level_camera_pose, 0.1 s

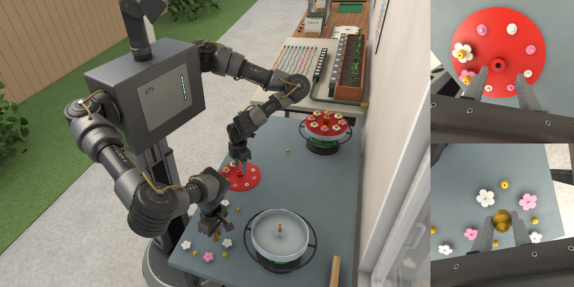R -90 930 637, 0 100 0, -58 0 -82, 29. L 22 940 998, 0 100 0, 51 0 -86, 46. Base. Camera 1805, -6 62 78, 100 10 0
R478732409500600500442500418029 L505735499500600500551500414046 B500500500

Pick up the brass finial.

R477732409500600500442500418000 L505738501500600500552500415046
